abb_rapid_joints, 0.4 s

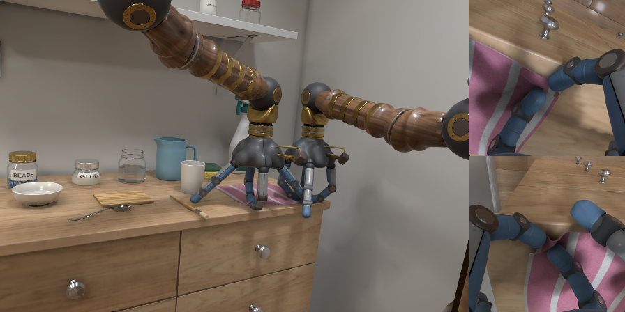R joints -11 4 15 95 -1 -99 -53, 563 -271 -1, -1 0 -100, 66 75 0, 10, tips 0 -15 162, 143 0 161, 0 15 161, -143 0 161. L joints 10 51 -98 75 53 -74 52, 571 -104 0, 0 0 -100, -93 37 0, 11, tips 0 15 162, 146 0 157, 0 -15 162, -146 0 157. Torso joints 548. Camera -154 444 295, 82 -54 -18, -54 -84 9
T_ROB_R: MoveAbsJ [-11.1,3.6,15.4,95.3,-1.0,-98.9,-53.0], vmax, fine, tool0;
T_ROB_R: g_MoveTo 10.4;
T_ROB_R: Set_thumb [0.0,-15.4,161.7];
T_ROB_R: Set_index [142.7,0.0,160.6];
T_ROB_R: Set_middle [0.1,14.7,161.2];
T_ROB_R: Set_ring [-142.5,0.0,160.7];
T_ROB_L: MoveAbsJ [10.3,50.8,-98.2,75.4,52.7,-74.5,51.8], vmax, fine, tool0;
T_ROB_L: g_MoveTo 10.6;
T_ROB_L: Set_thumb [0.0,15.1,162.1];
T_ROB_L: Set_index [146.4,0.0,157.2];
T_ROB_L: Set_middle [0.0,-15.1,161.6];
T_ROB_L: Set_ring [-146.4,0.0,157.2];
Set_torso [547.6];

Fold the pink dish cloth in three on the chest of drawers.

T_ROB_R: MoveAbsJ [-11.2,3.8,15.3,94.8,-1.1,-98.6,-52.7], vmax, fine, tool0;
T_ROB_R: g_MoveTo 0.0;
T_ROB_R: Set_thumb [0.0,-8.9,162.7];
T_ROB_R: Set_index [145.8,0.0,157.6];
T_ROB_R: Set_middle [0.0,8.9,162.8];
T_ROB_R: Set_ring [-145.6,0.0,157.7];
T_ROB_L: MoveAbsJ [9.7,50.8,-97.9,74.4,52.8,-74.2,51.4], vmax, fine, tool0;
T_ROB_L: g_MoveTo 0.0;
T_ROB_L: Set_thumb [0.0,8.2,163.0];
T_ROB_L: Set_index [146.5,0.0,157.5];
T_ROB_L: Set_middle [0.0,-9.7,163.4];
T_ROB_L: Set_ring [-146.5,0.0,157.5];
